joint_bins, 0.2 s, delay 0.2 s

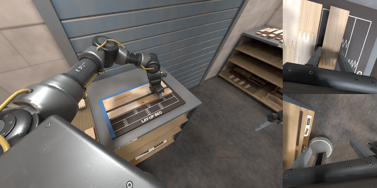R joints 119 42 -122 108 -73 17 152, 508 -332 230, 0 0 -100, 0 -100 0, 110. L joints 88 23 -113 78 -53 -3 -68, 636 186 46, 21 -14 -97, -55 -84 0, 47. Torso joints 803. Base. Head 29 49. Camera 122 36 647, 58 32 -75, 48 -88 0

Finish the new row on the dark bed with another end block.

128 128 128 129 128 128 129 255 128 127 128 126 128 128 128 76 128 128 128 128 128 128
